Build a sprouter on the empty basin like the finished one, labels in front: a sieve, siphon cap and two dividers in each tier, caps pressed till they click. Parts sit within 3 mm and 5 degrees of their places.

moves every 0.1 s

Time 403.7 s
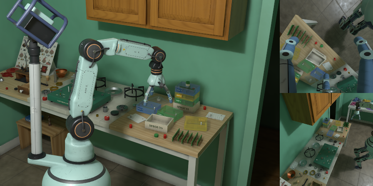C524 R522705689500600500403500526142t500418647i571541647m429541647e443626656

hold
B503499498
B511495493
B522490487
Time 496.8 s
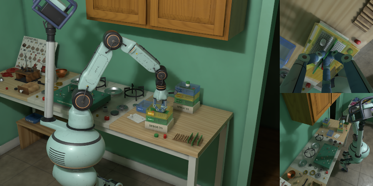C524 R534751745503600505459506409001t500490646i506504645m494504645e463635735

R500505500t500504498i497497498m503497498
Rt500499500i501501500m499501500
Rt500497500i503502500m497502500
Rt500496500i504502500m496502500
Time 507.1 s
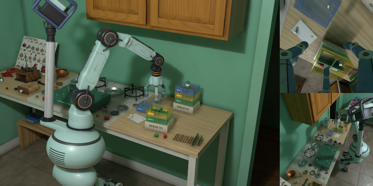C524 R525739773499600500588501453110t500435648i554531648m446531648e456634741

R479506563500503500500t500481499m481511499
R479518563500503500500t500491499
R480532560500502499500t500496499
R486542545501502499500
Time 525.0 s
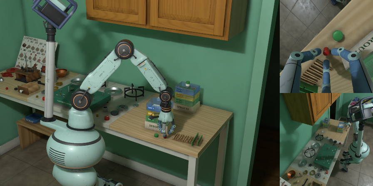C524 R539773714500600500527500596028t500478646i519511646m481511646e480646724

R500510500i497498500m504498500
R500507500t500504500i496498500m504498500
Rm504498500
Rt500504500i496498500m504497500
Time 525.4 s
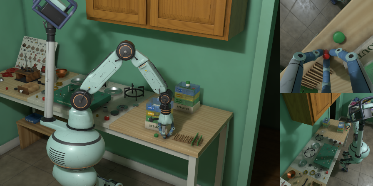C524 R539776714500600500527500596018t500483646i515509646m486508647e482647724

Rt500504500i496498500m504497500
Rt500502500i496498500m502499500
Rt500503498i496497497m505497497
Rt500509495i488493492m513493492
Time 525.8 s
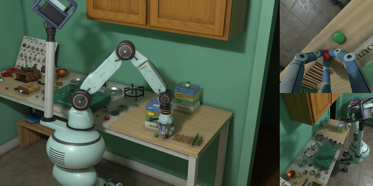C524 R539776714500600500527500596014t500484646i513508647m487507647e482647724

R501500500t500514492i482490488m519489487
Rt500515492i481490488m519489487
Rt500514493
Rm518489488
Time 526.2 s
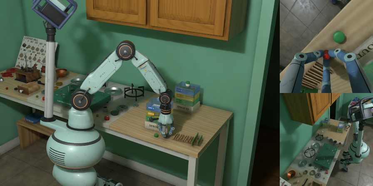C524 R539776714500600500527500596011t500486645i512507645m489507646e482647724

hold
hold
R500492500
R500482500
R499468500
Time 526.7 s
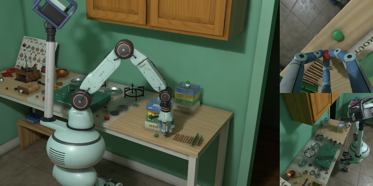C524 R539770714500600500527500596011t500486645i512507645m489507646e480645724

R499458500
R500453500
R500452500
R500451500
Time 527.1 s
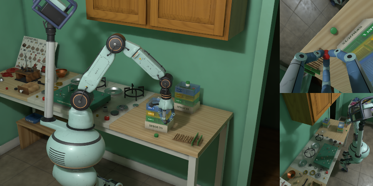C524 R539749714501600500527500596011t500486645i512507645m489506646e469637725

R500452501
R500451505
R501453513
R503464532
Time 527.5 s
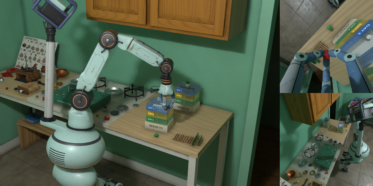C524 R539729718501600500527500596011t500486645i512507645m489506646e459632726

R505478549501500501500
R505502560
R505523561
R505528549
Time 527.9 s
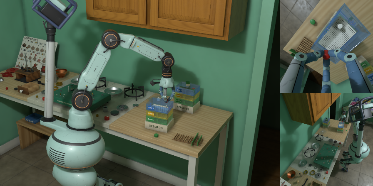C524 R541731743500600500527500596011t500486645i512507645m489506646e461634733

R503522532
R501512516
hold
hold
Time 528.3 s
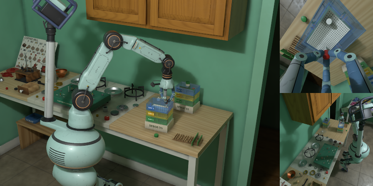C524 R542735749500600500527500596011t500486645i512507645m489506646e464636736

hold
R500501500
R500503499
R501504499
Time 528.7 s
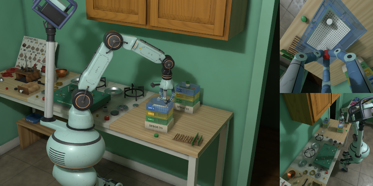C524 R542736749500600500527500596011t500486645i512507645m489506646e464636736

R501505500
R500506500
R500506500
R500505500
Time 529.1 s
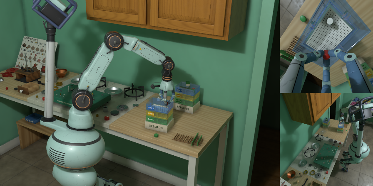C524 R542739749500600500527500596011t500486645i512507645m489506646e465637736

R500506500
R500506500t500512494i485491491m515491491
R500504500t500505498i493496497m507496497
Rt500499500i501500500m499500500
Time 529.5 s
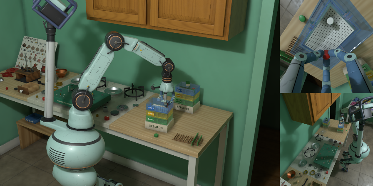C524 R542741749500600500527500596013t500485646i513507646m488507646e465637736

Rt500497500i502501500m498501500
Ri502501500m498501500
Rm498501500
hold
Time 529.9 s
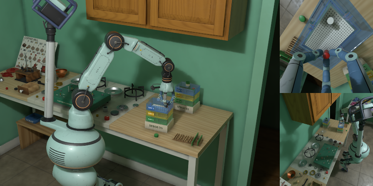C524 R542741749500600500527500596017t500482646i515508646m488507645e465637736

Rm497502500
hold
hold
R501494500t500501501i497499500m499501502
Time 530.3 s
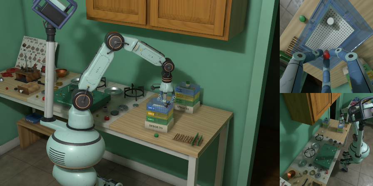C524 R542740749500600500527500596017t500482646i515508646m487508645e465637736

R501489500t500503501i496498500m501499502
R500491500
R500497500t500500501i500501500m504497500
R501501500t500506497i492496496m508495496
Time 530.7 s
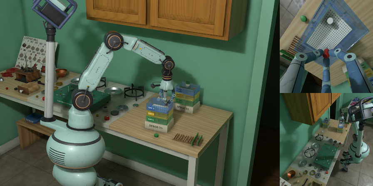C524 R542737749500600500527500596015t500483647i514508647m487507647e464637736

R500504500t500518490i478487485m522488485
R500506500t500523486i473484480m526485479
R500506500
R500506500t500521488m524486482
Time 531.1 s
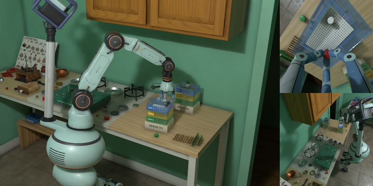C524 R542740749500600500527500596011t500485646i512507646m490507645e465637736

R500506500
R500505500
R500504500
Rt500523486i471483477m526484479
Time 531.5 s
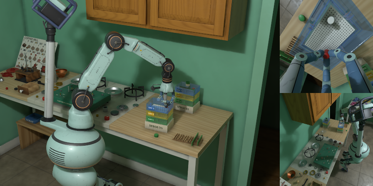C524 R542741749501600501527499596011t500485646i512507646m490507646e466637736

Rt500526483i468481473m529482474
Rt500529481i466480469m532481471
hold
R500503500t500528481
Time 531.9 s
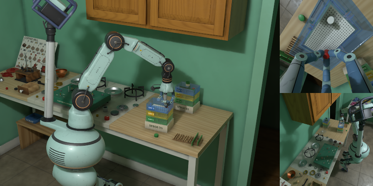C524 R542741749501600501527499596010t500486646i512507645m490506645e466637736

R500504500499500501500
R500506500
R500508500
R500510500
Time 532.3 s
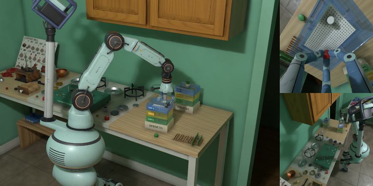C524 R542742749502600500527499596010t500486645i512507645m490506645e466637736

hold
Ri466480470m532481470
hold
hold
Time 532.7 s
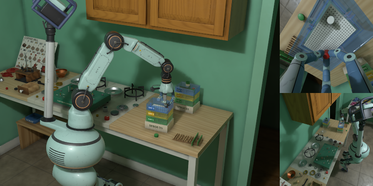C524 R542742749503600501527499596010t500486645i512507645m490506645e465637736

R500511500
R500513500
R500515500
R500516500
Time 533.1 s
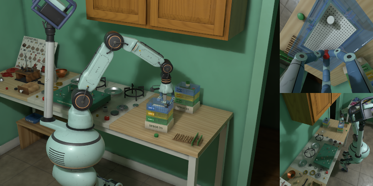C524 R542742749504600501527498596010t500486645i512507645m490506645e465637736

R500516500
hold
hold
R500507499
R500500500t500522487i472484479m526485479
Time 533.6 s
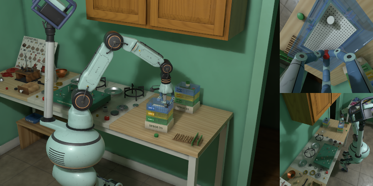C524 R542742749504600501527498596010t500486645i512507645m490506645e465637736

R500497500t500508496i490494494m510494494
R500496500t500499500i501500500m499500500
R500496500t500497500i503501500m498501500
R500496500t500496500i503501500m497501500
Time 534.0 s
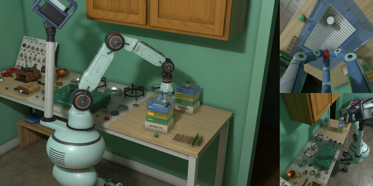C524 R542741749501600500527500596015t500483646i514508646m488507646e466637736

R500495500m498501499
R500493500
R500493500t500501500i501501500m497501500
R500494499t500500501i502501500m496502501
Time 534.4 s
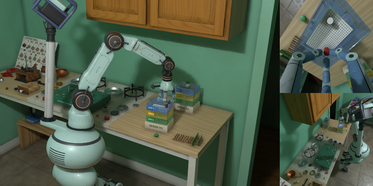C524 R542739749500600500527500596019t500481646i516509646m487508645e465637736

R500496499t500499500
Rt500498500m497502501
hold
Rt500499501i501501501
Rt500503501i497498501m503498501
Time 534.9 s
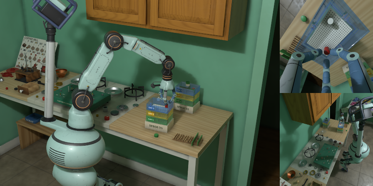C524 R542737749500600500527500596025t500479646i517510646m482510646e464637736

hold
Rt500505500i495497500m504498500
Rt500506500i495497500m505497500
Rt500505500i495497500m505497500
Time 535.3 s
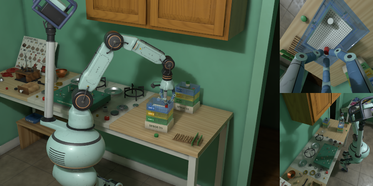C524 R542737749500600500527500596015t500485647i513507647m486508647e464637736

Rt500505500i495497500m505497500
Rt500506500i494497500m505497500
Ri494497499m505497499
Rt500506499i495497499m505497499
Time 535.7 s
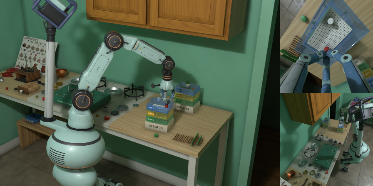C524 R542737749500600500527500596001t500492647i507504647m492505647e464637736

Rt500504498i494496497m506497497
Rt500507496i490494494m509495495
R500502501t500504498i494496497m506497497
R501503502
R501503502
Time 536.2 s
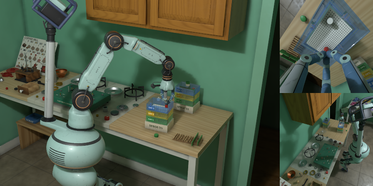C524 R542738749500600500527500596000t500492647i506504648m493504647e465637736

R500503501
R500505500
R500507500
R500509499
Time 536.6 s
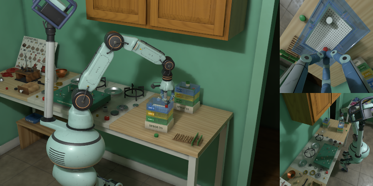C524 R542738749500600500527500596000t500492647i506503647m493504647e465637736

R500512499t500515491i481489487m518490487
R501514499t500525483i469483473m530483474
R501515499t500531477i464479463m536479464
Rm535480465
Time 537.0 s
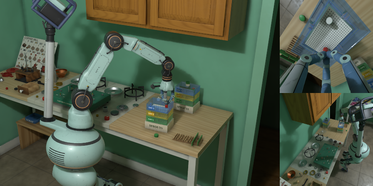C524 R542739749501600500527500596000t500494646i505503646m495503646e465637736

Rt500529478i464479464m534480466
Rt500528479
hold
R502513499i465479465m533481467
R501504499t500519487i473484477m525485478
R501494499t500502496i493495492m507496493
R502485498500501500500t500490501i508504500m492504501
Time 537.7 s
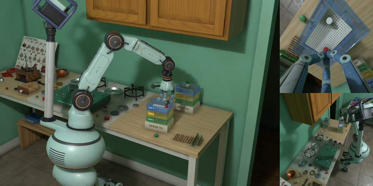C524 R542738749500600500527500596000t500493645i505503646m494503645e465637736

R503480496500504500500t500490501i509506500m491506501
R511479487500514500500i508505502
R522482477500526500500
R530493468500536500500
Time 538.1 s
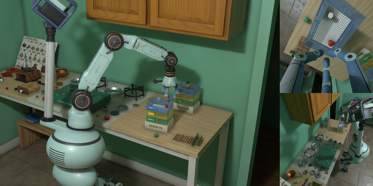C524 R547729744500600500547500588016t500483646i514508646m486508646e466637734

R535508462500542500500
R537525460500544500500
R537538461500544500500
R538546460500544499500
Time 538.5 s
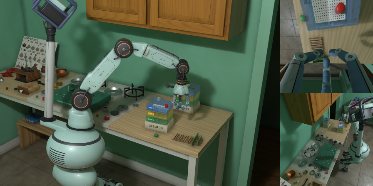C524 R563739727499600500591501541017t500483646i514508647m486509646e481647727

R537548461500543499500
R536548461500543499500
R535546462500542499500
R527536471500533499500
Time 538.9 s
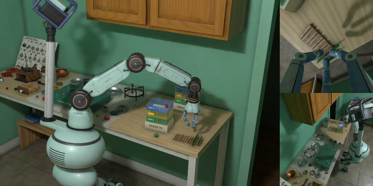C524 R579759710499600501597501478017t500483646i515508647m486509646e498666718

R517524481499521499500
R508511491499510499500
R503503498500503499500
hold
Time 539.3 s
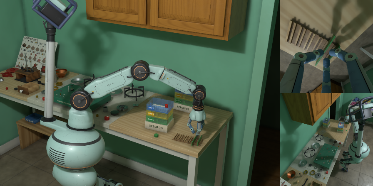C524 R584766705500600500591500458017t500483646i515508647m486509646e502673715

hold
R500506500
R501511500
R501513500
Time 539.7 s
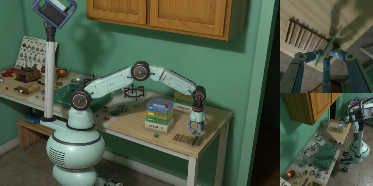C524 R584768705500600500591500458017t500483646i515508647m486509646e503674715

R501512500t500505500i495497500m504498500
R500511500
R500510500t500505500i495497500m504497500
R500506500t500505500i495497500m504497500
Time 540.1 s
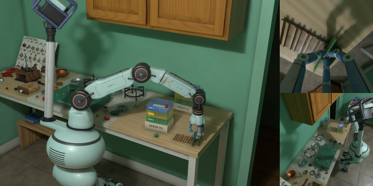C524 R584773705500600500591500459009t500488647i510506647m489507647e504677715

R500502500t500499500i499500500m504497500
Rt500501500i498498499m501499500
R500501500t500507496i492494494m507496495
Rt500513493i485491490m513492490
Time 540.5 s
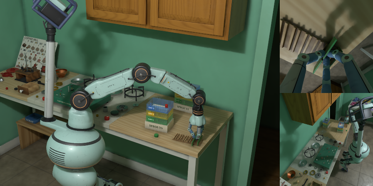C524 R584773705500600500591500459004t500488647i508505646m492505646e504677715

Rt500516491i482489487m517490487
Ri484489489m514490490
hold
R500499500
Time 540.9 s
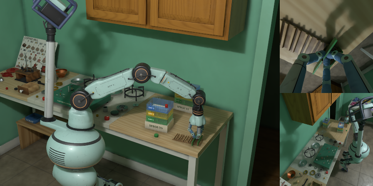C524 R584773705500600500591500459001t500490646i505504645m494505644e504677715

R500493500i486490490
R500484500
R500471500
R498461502499501500500
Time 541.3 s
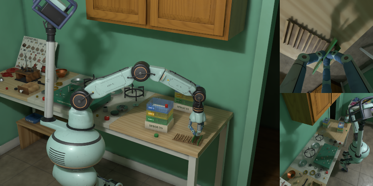C524 R584766705500600500591500459001t500490646i505504645m494504644e502674715

R492456507499507500500
R485455513500514500500
R472455524501525500500i486489489m513490491
R461455533501535500500
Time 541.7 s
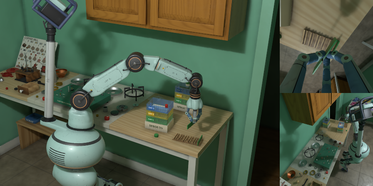C524 R577747710501600500580499440001t500490646i505504645m494504644e493659719

R455453538501541500500
R454455538501542500500
R454458538501542501500
R454463539502543501500
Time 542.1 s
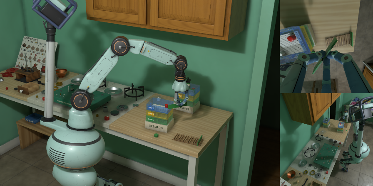C524 R557727727502600500529499404000t500490646i505504645m494504645e472640728

R455478539502542501500
R456494538502541501500i486489490m512490492
R463513531501534501500
R474526522501525500500
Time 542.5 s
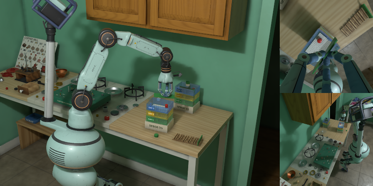C524 R540722741503600501476501403001t500490646i505504645m494504645e456631733

R487526512501514500500
R495520504501505501500
R499511501
hold
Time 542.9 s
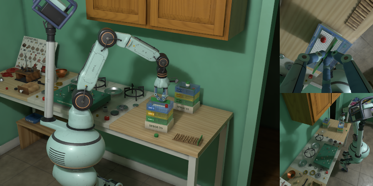C524 R535732746502600501459502409001t500490646i505504645m494504645e456632734

R500500500500500500500
Rt500516491i487488489m511489491
hold
R500501499501500500500
R499502498502500499500
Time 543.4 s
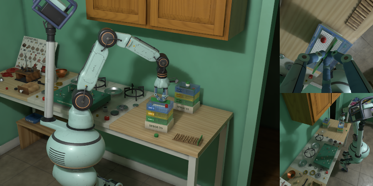C524 R535732746502600501459502409000t500490646i505504645m494504645e456632734

R499503498502499499500
R499503499502499500500
R500504499
R500505499
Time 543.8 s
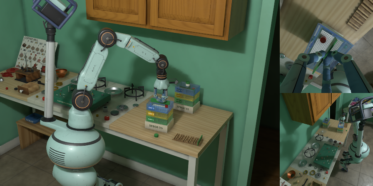C524 R535734745503600504460505409000t500490646i505504645m494504645e456632733

R500508500
R500510501
R500511500
R500511500
